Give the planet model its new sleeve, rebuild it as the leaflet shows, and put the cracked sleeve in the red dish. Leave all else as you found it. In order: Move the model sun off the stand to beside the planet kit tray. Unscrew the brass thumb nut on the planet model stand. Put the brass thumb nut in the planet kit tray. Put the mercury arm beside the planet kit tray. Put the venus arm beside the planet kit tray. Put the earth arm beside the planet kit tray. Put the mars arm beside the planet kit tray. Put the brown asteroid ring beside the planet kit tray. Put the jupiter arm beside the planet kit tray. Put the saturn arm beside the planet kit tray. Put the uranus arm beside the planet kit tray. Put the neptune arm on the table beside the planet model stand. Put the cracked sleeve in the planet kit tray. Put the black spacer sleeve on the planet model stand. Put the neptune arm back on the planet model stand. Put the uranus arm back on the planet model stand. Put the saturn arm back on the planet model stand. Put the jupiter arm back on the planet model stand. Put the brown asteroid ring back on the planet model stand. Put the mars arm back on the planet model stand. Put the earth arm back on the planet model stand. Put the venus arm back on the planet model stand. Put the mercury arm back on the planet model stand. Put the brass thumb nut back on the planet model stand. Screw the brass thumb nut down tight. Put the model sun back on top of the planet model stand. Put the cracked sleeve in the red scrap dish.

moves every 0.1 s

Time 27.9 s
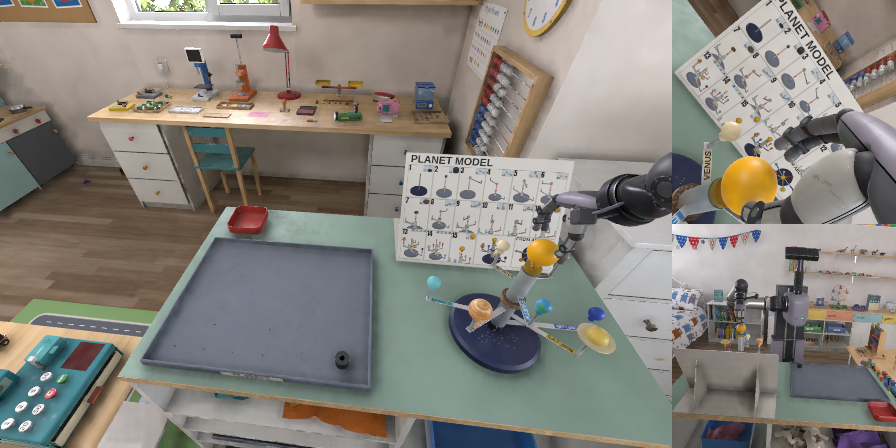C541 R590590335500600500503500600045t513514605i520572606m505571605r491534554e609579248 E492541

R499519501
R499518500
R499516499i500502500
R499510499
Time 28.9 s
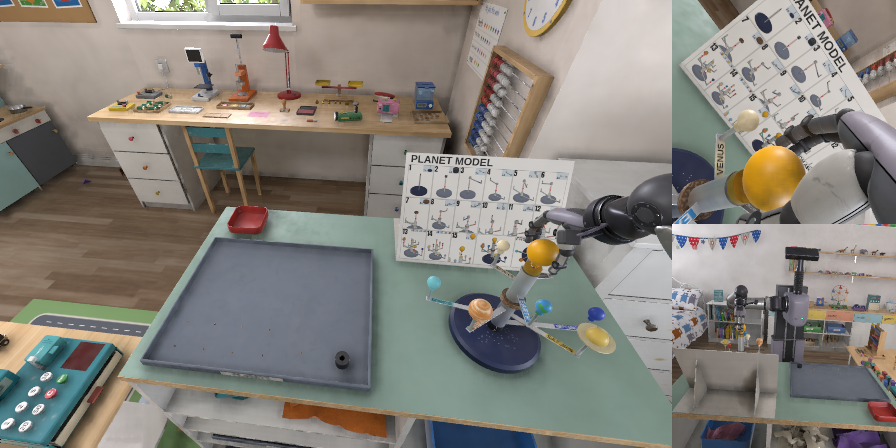C541 R590597335500600500503500600057t512505604i520574605m505575605r491534555e609581244 E492541

Rt500505500i500495500m500495500
Rt500505500i500495500m500495500
Rt500505500i500495500m500495500
Rt500505500i500495500m500495500
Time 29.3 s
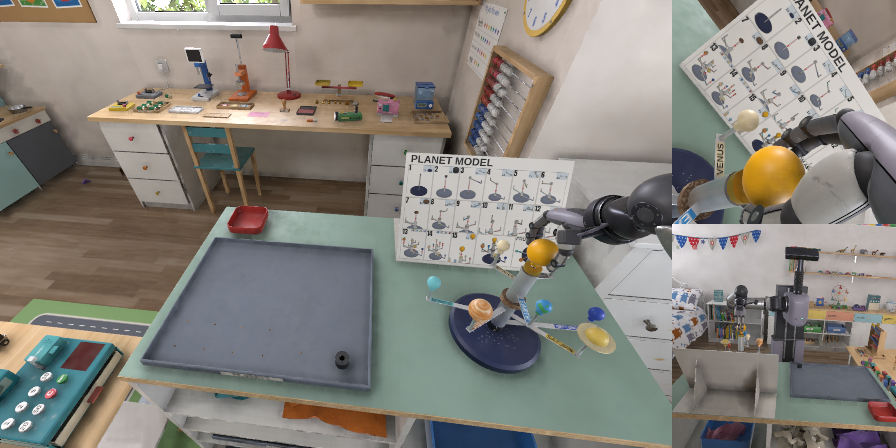C541 R590597335500600500503500600046t512510604i520569605m505569605r491534555e609581244 E492541

Rt500504500i500495500m500495500
Rt501505500i500498500m500498500
Rt502519497i499492499m500492498r500500498
Rt503531491i499486497m500486496
Rt503535489i499483496m500484495r500500497
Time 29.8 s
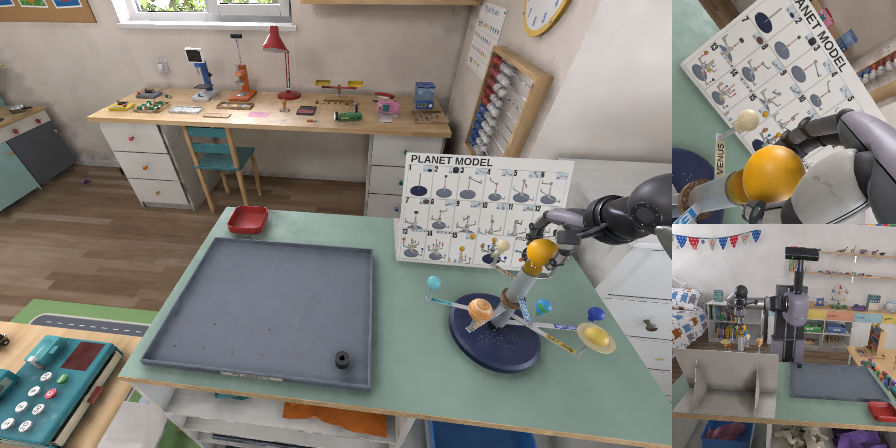C541 R590597335500600500503500600040t513513604i520566605m505567605r491534554e609581245 E492541

Rt503535489i498481496m500482495
R499494501r500500498
R499489501r500500498
R498480500t503535488r500500498
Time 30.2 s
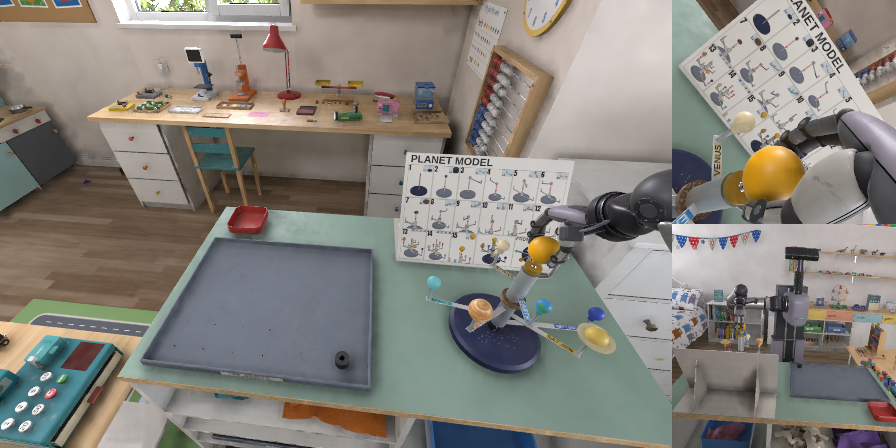C541 R591595335500600500503500600040t513513605i520566605m505566605r491534551e609580245 E492541

R493477499
R476485497500501500500r500501498
R457497495500502500500
R442512493500502499500
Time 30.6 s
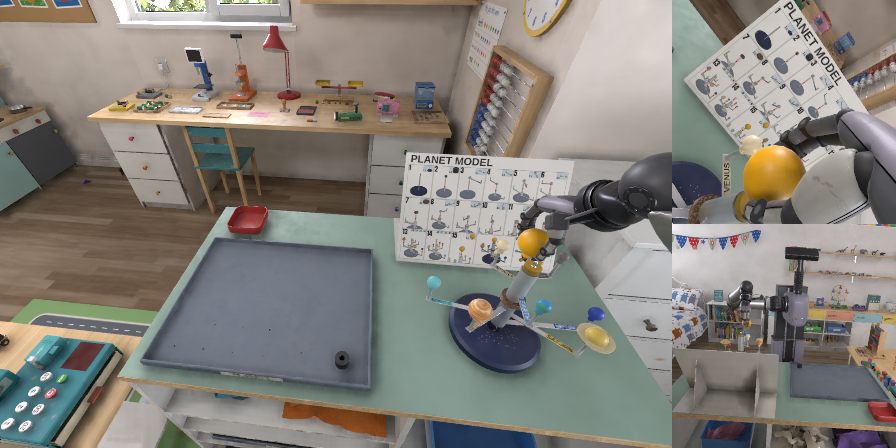C541 R581591334500600500505500600040t513513605i520566605m505566605r491535549e608579248 E492541

R435523493500503500500r500501498
R433529492500503500500
R433531492500503500500
R433531492500503500500
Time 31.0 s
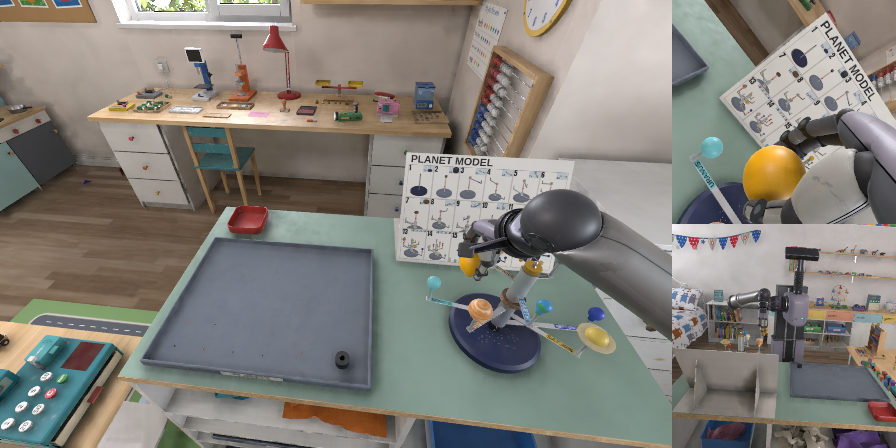C541 R557601331501600500508500600040t513513605i520566605m505566605r491536548e607578254 E492541

R433531492500503501500e486496538
R433531491500503501500e481498544
R433531491500503501500
R433531492500503500500
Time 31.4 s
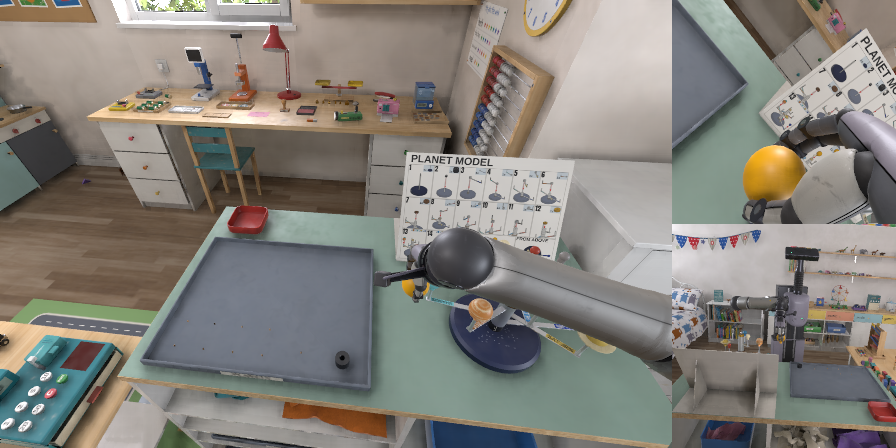C541 R534613328500600500512500599040t513513605i520566605m505566605r491536547e601576269 E492541

R433531492500503500500
R433531492500503500500
R433531491e445509551
R433531491500503501500
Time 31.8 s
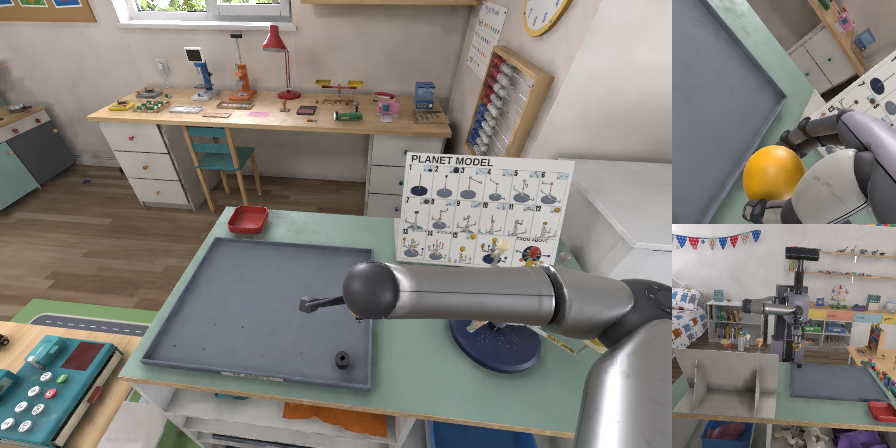C541 R510624325501600500516500599040t513513605i520566605m505566605r491536547e584577289 E492541

R433531491500503501500
R434532492501503500500
R438532492501502500500e435519525
R454534493e452522514
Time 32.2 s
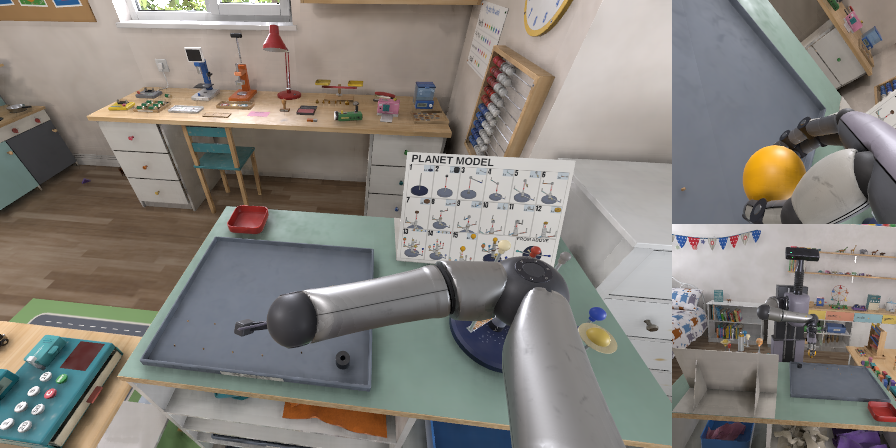C541 R487635322501600500519500598040t513513605i520566605m505566605r491536547e561581302 E492541

R473533495500501501500
R489522497
hold
hold
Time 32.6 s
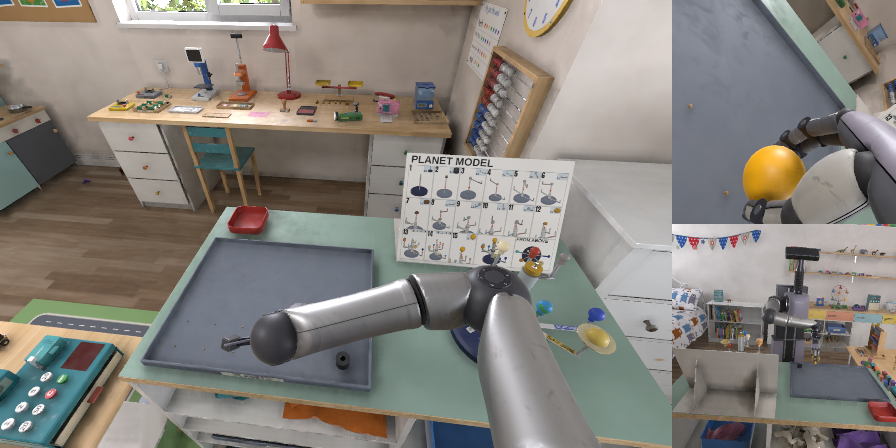C541 R483644321500600500520500598040t513513605i520566605m505566605r491536547e553587304 E492541

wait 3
R500499500
hold
hold
R500499499
hold
hold
R499509498t502530491i499485497m499485496r500500499
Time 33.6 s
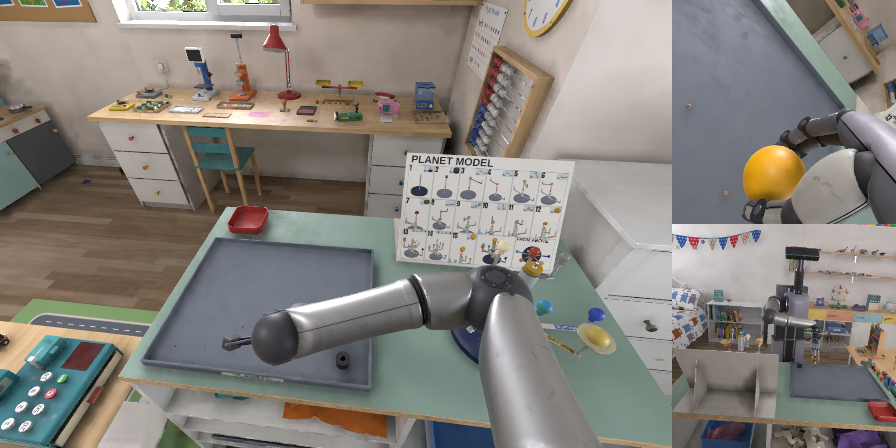C541 R483644321500600500520500598040t513513605i520566605m505566605r491536547e553587304 E492541

R499518497t502526493i499487498m499487497
R499522497t501523494i499489498m500489497
R499519498t501521496i499490499m500490498
R499515499t501519496
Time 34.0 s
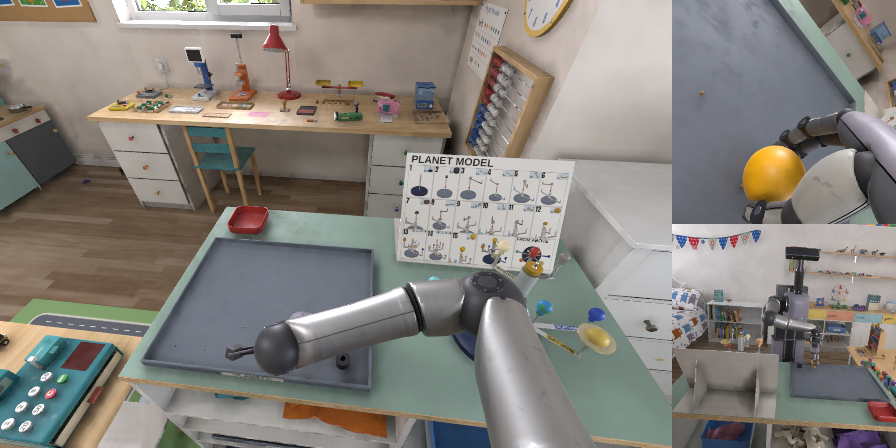C541 R483651321500600500520500598041t512513604i520566605m505566605r491536547e552590303 E492541

R499512499t501518497i499491499m500491498
R499507499t501518497
Rt501517497i499492499m500492498
hold
Rt501516497
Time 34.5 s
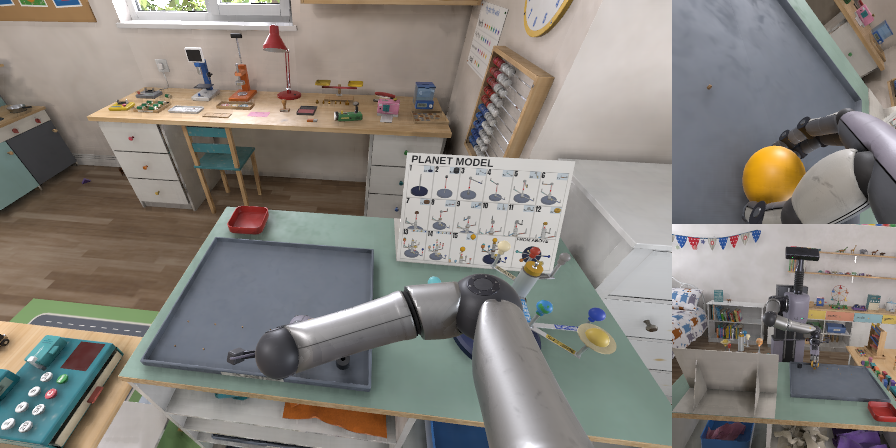C541 R483654321500600500520500598041t512512604i520566605m505566605r491536547e552592303 E492541

hold
Rt501512499i499494500m500494499
Rt500504500i500498500m500498500
Rt500499500i500501500m500501500
Rt500498500i500502500m500502500
Rt500497500i500504500m500503500
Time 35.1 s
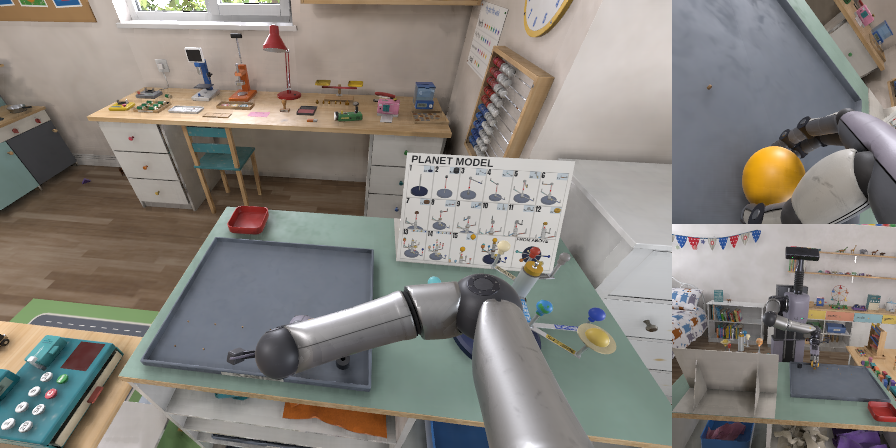C541 R483654321500600500520500598045t512510605i521567606m505568605r491536547e552592303 E492541

Rt500496500i500504500m500504500
Rt500491500i500509500m500510500r500499504
Rm500508500r500498505
Rr500498506
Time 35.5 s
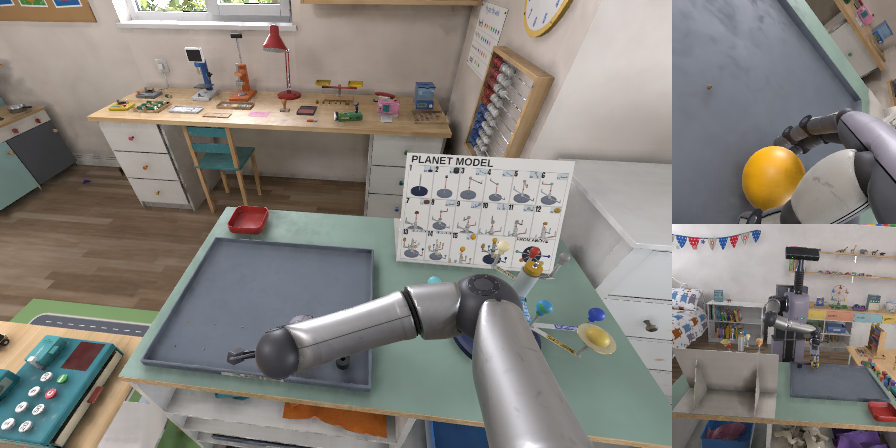C541 R483654321500600500520500598060t512503605i521575606m505576606r491535549e552592303 E492541

Rt501498500r500499505
Rr500500504
R500499499
R500496499e501501500
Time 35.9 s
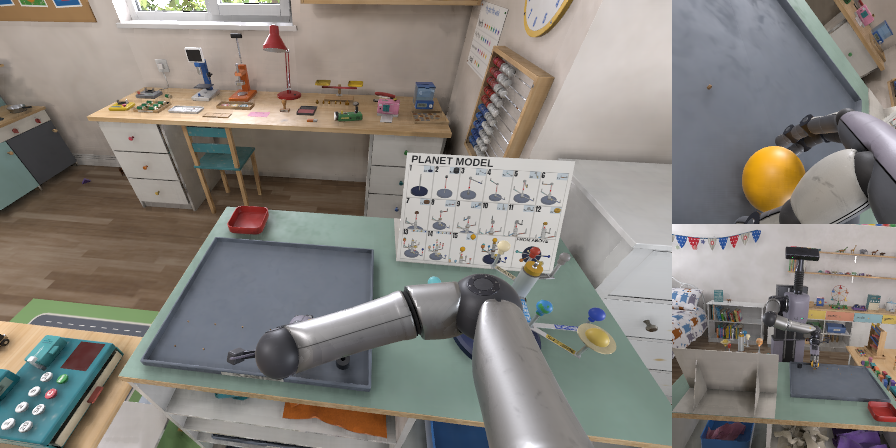C541 R483654321500600500520500598063t513501605i520577606m505577605r491534555e552592303 E492541

R500484500e502497500
R502470500
R510456501500502500500
R521450502500503500500
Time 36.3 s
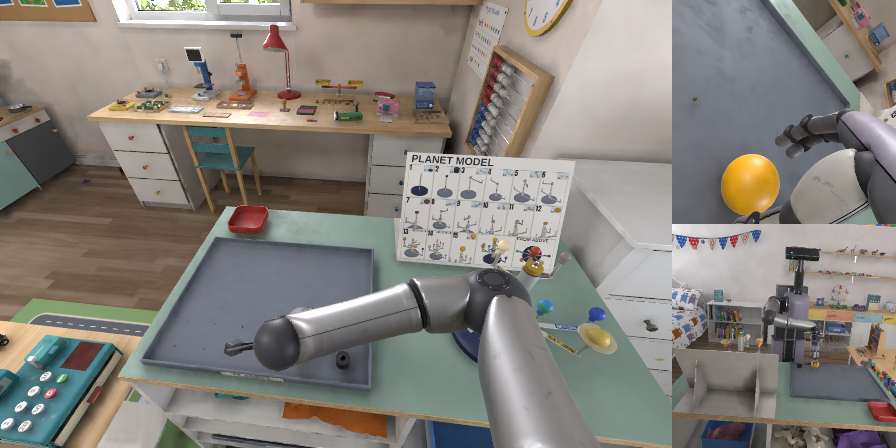C541 R484645321500600500520500598063t513501605i520577606m505577605r491534555e554587303 E492541

R538453504500506499500
R553459506500507499500e549482484
R562465507500509500500
R566469508500509500500
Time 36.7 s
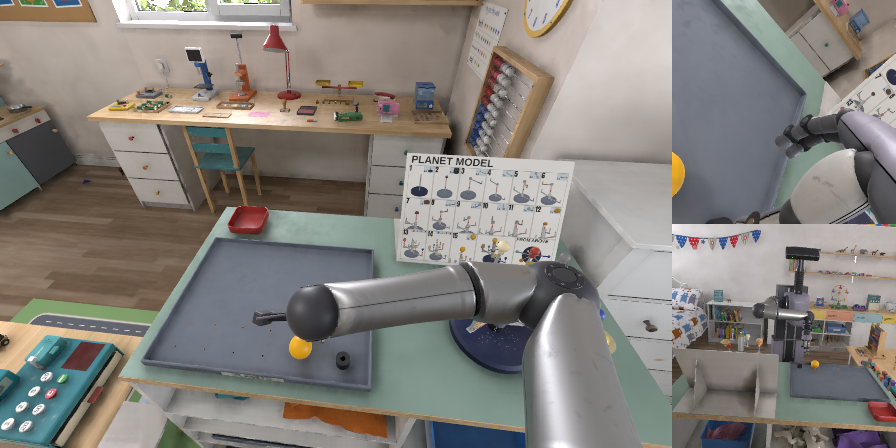C541 R501630323500600500528500596063t513501605i520577606m505577605r491534555e570580298 E492541

R567470507500510499500e555489465
R566470507500510499500e553491460
R566470507500510499500e548494457
R566470508500509500500e542497455
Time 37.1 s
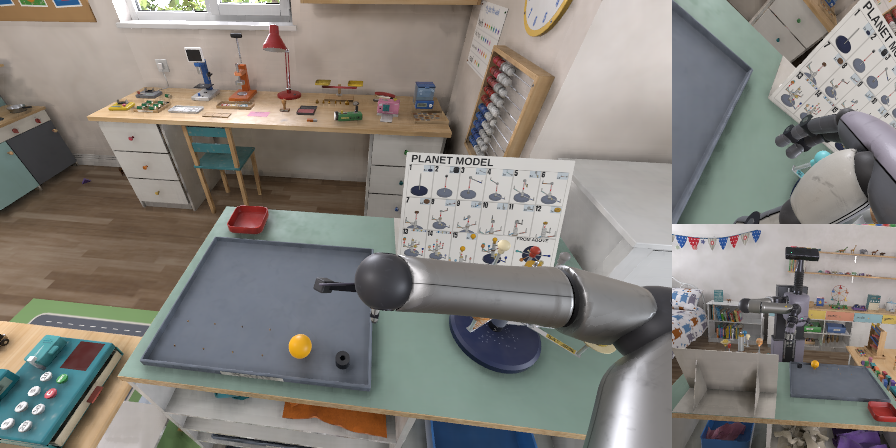C541 R525618326500600500540500592063t513501605i520577606m505577605r491534555e589576285 E492541

R566470508500509499500
R567470508500509499500
R566470508500510499500
R566470508500510500500
